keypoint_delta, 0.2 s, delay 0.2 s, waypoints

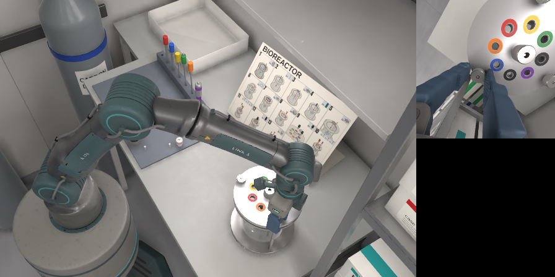R 193 1016 509, 0 100 0, 56 0 83, 31. Base. Camera 1223, 0 80 60, 100 0 0

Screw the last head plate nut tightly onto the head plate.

R486500503547500492453500504 B500500500
